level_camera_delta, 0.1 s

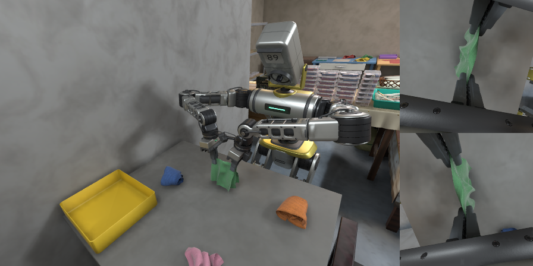R 25 517 724, 9 99 -8, -62 -1 -78, 3. L 99 518 666, -23 96 18, 62 0 78, 3. Base. Camera 637, -4 45 89, 100 8 0

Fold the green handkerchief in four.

R487491529501500500497 L489490526500500500499 B500500500
